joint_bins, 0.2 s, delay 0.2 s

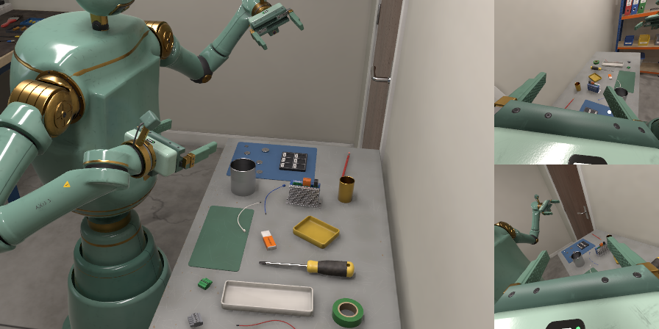R joints 0 66 18 135 -62 54 -55, 369 -194 327, 29 95 -11, 94 -30 -12, 110. L joints 10 51 47 114 -97 100 -86, 404 402 364, 64 -74 -22, -75 -53 -40, 110. Torso joints 326. Base. Camera 761 -1002 801, -27 81 -52, 95 31 0

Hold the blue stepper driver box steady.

131 147 113 125 158 109 106 162 129 128 124 128 128 127 128 232 127 128 128 128
